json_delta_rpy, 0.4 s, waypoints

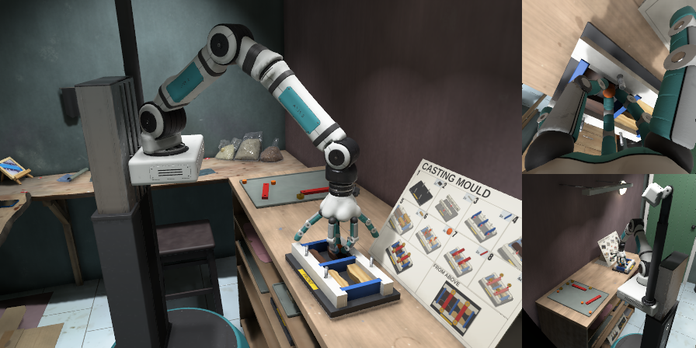R 546 -349 66, 0 0 -100, -5 -100 0, 17, tips 0 -15 147, 106 -35 135, 10 14 147, -11 14 147, -105 -34 135. Base. Camera 295 -1234 584, 6 94 -33, 100 -7 -3

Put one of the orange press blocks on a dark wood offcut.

{"arm": {"position": {"x": -0.9, "y": 0.3, "z": -8.1}, "grip": 0.01, "thumb": {"thumb_x": 0.0, "thumb_y": 3.1, "thumb_z": -2.0}, "index": {"index_x": -0.3, "index_y": 0.0, "index_z": 0.2}, "middle": {"middle_x": -1.7, "middle_y": -2.1, "middle_z": -1.4}, "ring": {"ring_x": 1.6, "ring_y": -2.7, "ring_z": -1.2}, "little": {"little_x": -0.1, "little_y": 0.0, "little_z": -0.1}}, "base": {"forward": 0.1, "left": 0.1, "turn_left": 0.0}}
